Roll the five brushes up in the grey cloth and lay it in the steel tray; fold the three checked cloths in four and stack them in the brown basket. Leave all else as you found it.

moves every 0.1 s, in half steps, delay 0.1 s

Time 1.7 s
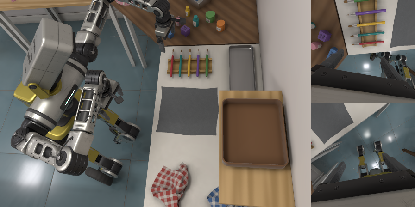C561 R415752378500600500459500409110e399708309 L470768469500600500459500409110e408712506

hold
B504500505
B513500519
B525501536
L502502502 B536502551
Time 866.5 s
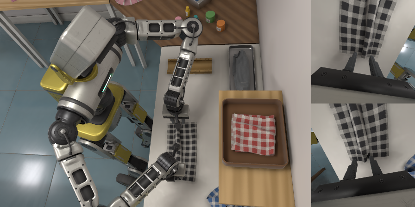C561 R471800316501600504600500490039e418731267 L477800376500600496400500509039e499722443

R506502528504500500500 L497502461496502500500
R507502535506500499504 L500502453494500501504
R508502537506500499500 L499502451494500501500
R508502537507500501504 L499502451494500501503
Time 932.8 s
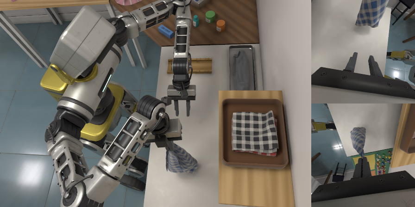C561 R477718319510598482599489500002e427675273 L484771372495583445400500509034e490713473

hold
hold
hold
hold
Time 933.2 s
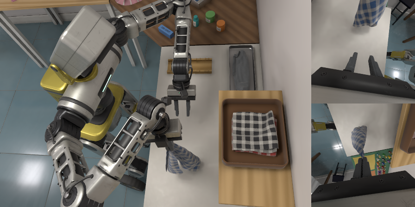C561 R477718319510598482599489500002e427675273 L484771372495583445400500509034e490713473

hold
hold
hold
hold
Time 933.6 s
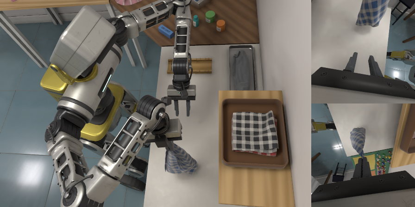C561 R477718319510598482599489500002e427675273 L484771372495583445400500509034e490713473

hold
hold
hold
hold
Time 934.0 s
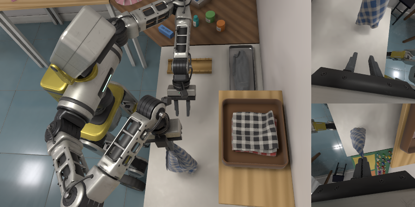C561 R477718319510598482599489500002e427675273 L484771372495583445400500509034e490713473

hold
hold
hold
hold
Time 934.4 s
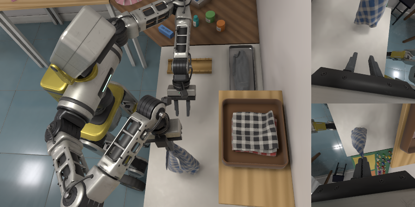C561 R477718319510598482599489500002e427675273 L484771372495583445400500509034e490713473

hold
hold
hold
hold
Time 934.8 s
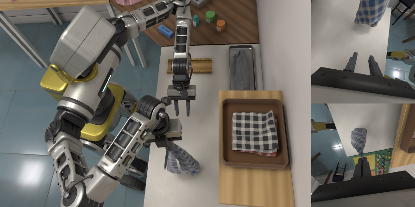C561 R477718319510598482599489500002e427675273 L484771372495583445400500509034e490713473

hold
hold
hold
hold
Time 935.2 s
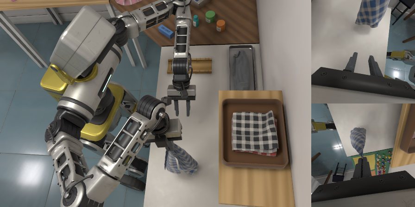C561 R477718319510598482599489500002e427675273 L484771372495583445400500509034e490713473

hold
hold
hold
hold
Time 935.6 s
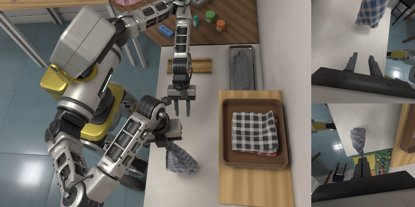C561 R477718319510598482599489500002e427675273 L484771372495583445400500509034e490713473

hold
hold
hold
hold
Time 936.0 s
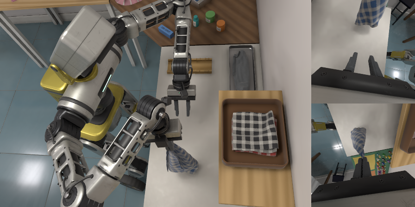C561 R477718319510598482599489500002e427675273 L484771372495583445400500509034e490713473

hold
hold
hold
hold
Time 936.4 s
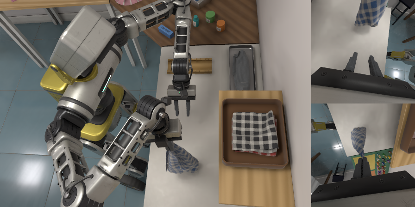C561 R477718319510598482599489500002e427675273 L484771372495583445400500509034e490713473

hold
hold
hold
hold
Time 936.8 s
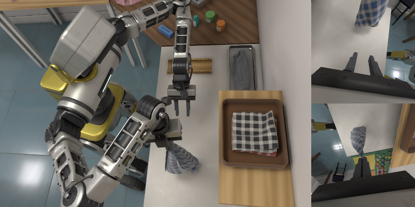C561 R477718319510598482599489500002e427675273 L484771372495583445400500509034e490713473

hold
hold
hold
hold
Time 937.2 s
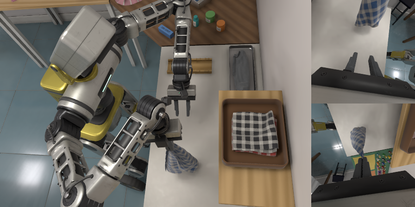C561 R477718319510598482599489500002e427675273 L484771372495583445400500509034e490713473

hold
hold
hold
hold
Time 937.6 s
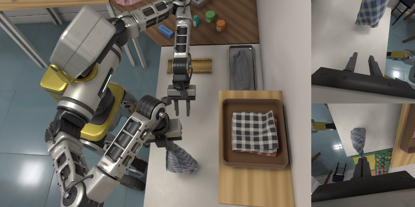C561 R477718319510598482599489500002e427675273 L484771372495583445400500509034e490713473

hold
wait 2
R500500500500502500500
R500500500500504500500
R500500500500504500500 L499500498497500499500
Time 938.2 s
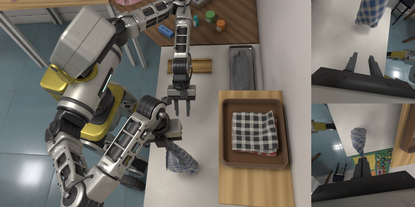C561 R477718319510598482599489499002e427675273 L484771372495583445400500509034e490713473

R500498500500506500500
R500498500502510499500 L501498497498498501500
R500500500503514501500 L500498496498498501500
R500500500503516501500e501492506 L499500494496498500500
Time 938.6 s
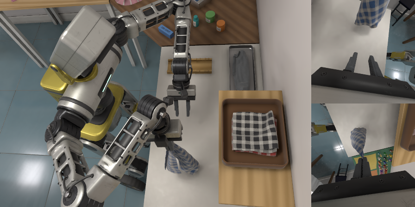C561 R477717319509598482599489493002e427675273 L484771371495582443400500509034e490714474

R501500502501520502500 L499500494495498498500
R501498502501522502500 L499498494495498498497
R500498500503526501500 L500498491496496500500
R500498500503528501500 L500498491496496500500
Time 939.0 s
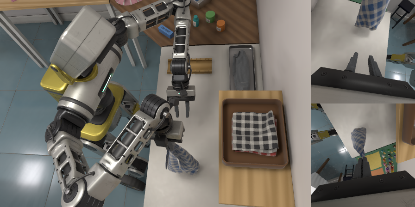C561 R477717319505598482597491478002e428673274 L484771370497580440400501507031e489715474

R501498502503530501500 L498498492493496499500
R501500502504532503500 L498498492493496499500
R499500503504534503500 L499496489493496499500
R500500500503534501500 L501496488493496499500
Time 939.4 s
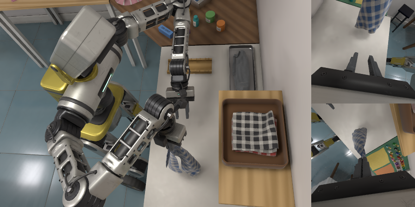C561 R477717319500599484589493455002e429673275 L484770368499577437400501504031e489716474

R501498502503534501500e498490505 L499498489493496499500
R499498503503534501500 L499498489493496499500
R499498503503532501500 L499498489493496499500
R501498502504532500500 L499498489493496499500
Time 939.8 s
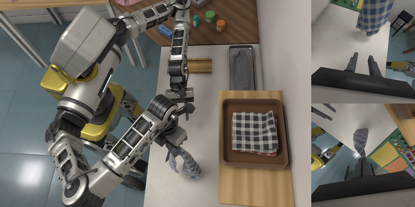C561 R477717320496599487575494434002e429672276 L484770365501574432400502500031e489718474

R501498502504534500500 L499498489493496499500
R500498500503534501500 L499496489493496499500
R500498500503534501500 L499496489491496500500
R501498502504534498500 L499498489491496500500
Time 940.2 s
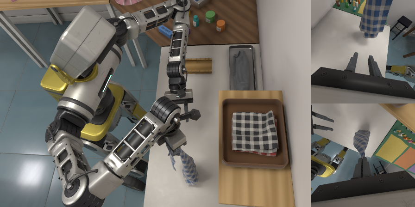C561 R477716320493599491556497417002e429671276 L483769363504570429400503497031e488720473

R501498502504532498500 L498498492493496499500
R501498502503532501500e494490501 L497496490493496499500
R501500502503534501500 L499498489493496499500
R499498503504534498500 L502498490493496499500
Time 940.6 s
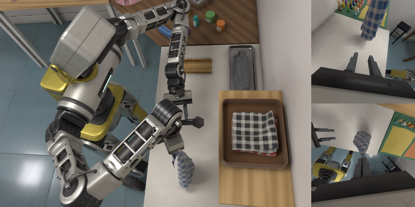C561 R478716320491600495533499406002e428671276 L483769361506566425400502494031e488723473

R500498500504534498500 L500498491493496499500
R501498502504532498500 L499498489493496499500
R501500502504532498500 L499498489493496499500
R499498503501534497500 L502498490493496499500
